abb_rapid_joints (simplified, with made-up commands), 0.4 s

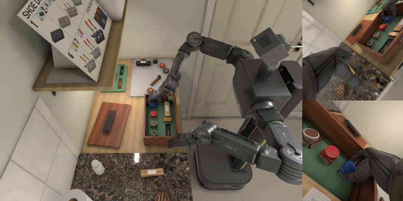R joints 105 24 -122 96 57 -52 86, 599 -66 57, 5 1 -100, 100 7 5, 33, tips 13 17 104, 20 63 106, 5 62 105, -8 35 47, -18 35 43. L joints -15 118 17 124 91 -43 36, 468 285 191, 0 0 -100, -97 25 0, 81, tips 13 10 103, 18 -89 104, 3 -90 105, -11 -90 102, -24 -88 86. Torso joints 733. Base. Camera 576 732 1088, 3 -63 -78, -100 -1 -3
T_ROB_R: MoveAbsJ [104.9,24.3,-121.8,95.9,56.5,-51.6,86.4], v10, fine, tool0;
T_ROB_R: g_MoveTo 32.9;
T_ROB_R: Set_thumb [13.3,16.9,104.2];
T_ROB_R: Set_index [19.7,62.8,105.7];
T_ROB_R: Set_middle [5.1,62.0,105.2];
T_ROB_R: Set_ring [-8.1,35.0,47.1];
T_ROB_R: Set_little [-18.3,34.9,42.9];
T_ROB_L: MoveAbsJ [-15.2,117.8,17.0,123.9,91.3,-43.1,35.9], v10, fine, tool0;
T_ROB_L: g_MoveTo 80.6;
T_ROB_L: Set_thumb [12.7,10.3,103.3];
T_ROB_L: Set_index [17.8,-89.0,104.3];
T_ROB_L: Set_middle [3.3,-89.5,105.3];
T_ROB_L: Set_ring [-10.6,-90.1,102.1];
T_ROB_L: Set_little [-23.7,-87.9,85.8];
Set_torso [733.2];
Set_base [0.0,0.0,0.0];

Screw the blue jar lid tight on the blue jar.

T_ROB_R: MoveAbsJ [104.1,14.4,-121.1,89.1,63.4,-72.4,110.2], v100, fine, tool0;
T_ROB_R: g_MoveTo 17.6;
T_ROB_R: Set_thumb [15.3,32.9,100.2];
T_ROB_R: Set_index [18.3,51.1,103.5];
T_ROB_R: Set_middle [5.0,52.7,102.8];
T_ROB_R: Set_ring [-9.1,36.0,47.1];
T_ROB_R: Set_little [-18.0,34.9,42.9];
T_ROB_L: MoveAbsJ [-15.2,117.8,17.1,123.9,91.5,-43.1,35.8], v10, fine, tool0;
Set_base [-0.1,0.1,0.0];
